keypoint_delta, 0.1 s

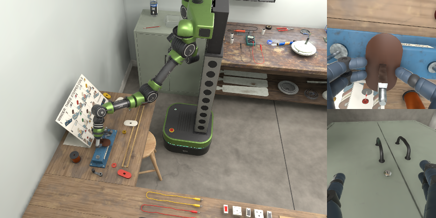R 116 1495 2052, -10 91 39, -99 -13 5, 126, tips 0 -75 146, 12 74 147, -12 74 147. L -400 1327 869, -1 100 1, -15 0 -99, 43, tips 0 30 129, 12 -30 131, -12 -30 131. Base. Camera 2175, 0 76 65, 100 1 0

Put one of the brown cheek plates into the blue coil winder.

R500500500500500500500500500i500500500m500500500 L500506500502500514498501485t500489495i500509497m500509497 B500500500
